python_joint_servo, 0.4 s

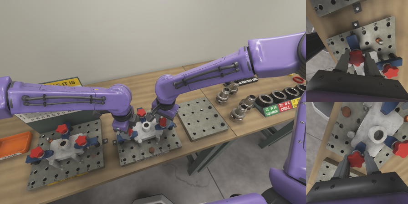R joints 137 22 38 115 -37 -60 116, 438 -114 77, 0 0 -100, 65 76 1, 40. L joints 119 24 61 112 -48 -78 -12, 417 44 78, 0 0 -100, 93 -36 0, 40. Torso joints 701. Base. Camera 128 -13 588, 64 -11 -76, -17 -99 0
right.servo_j([2.398, 0.382, 0.663, 2.000, -0.653, -1.054, 2.020])
right.gripper.move(0.040)
left.servo_j([2.078, 0.414, 1.059, 1.953, -0.835, -1.365, -0.205])
left.gripper.move(0.040)
torso.move(0.701)
base.move(0.000, 0.000, 0.000)

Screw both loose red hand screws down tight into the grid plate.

right.servo_j([2.541, 0.182, 0.503, 2.006, -0.402, -0.876, 2.717])
right.gripper.move(0.030)
left.servo_j([1.920, 0.486, 1.218, 1.962, -0.903, -1.533, -1.040])
left.gripper.move(0.001)
